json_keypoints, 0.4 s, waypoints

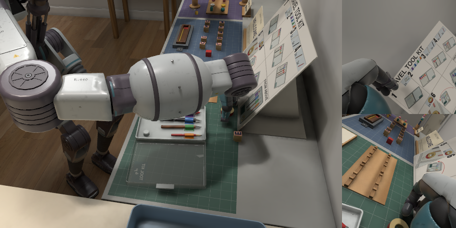R 740 102 9, -2 3 -100, -33 94 4, 29, tips 24 24 133, 25 92 135, 9 54 93. L 570 407 368, 0 0 -100, -100 0 0, 119, tips 21 14 152, 30 -130 154, 6 -130 154. Camera 1068 -568 643, -48 57 -66, 78 62 -3
{"right": {"points": [743.0, 97.9, 129.0, 748.3, 79.0, 8.2, 732.3, 124.8, 10.0], "thumb": [23.9, 24.2, 133.3], "index": [24.5, 92.0, 135.3], "middle": [8.8, 54.3, 92.8]}, "left": {"points": [570.0, 407.4, 487.8, 500.4, 407.3, 367.9, 639.4, 407.4, 367.8], "thumb": [21.4, 13.5, 151.9], "index": [29.9, -129.6, 153.6], "middle": [5.8, -130.1, 154.5]}}

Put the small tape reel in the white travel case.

{"right": {"points": [742.2, 98.1, 120.2, 747.8, 79.0, -0.6, 731.7, 124.9, 1.2], "thumb": [23.9, 24.0, 133.3], "index": [24.5, 91.6, 135.3], "middle": [8.8, 54.3, 93.0]}, "left": {"points": [569.6, 407.6, 487.9, 500.0, 407.5, 367.9, 639.0, 407.5, 367.9]}}
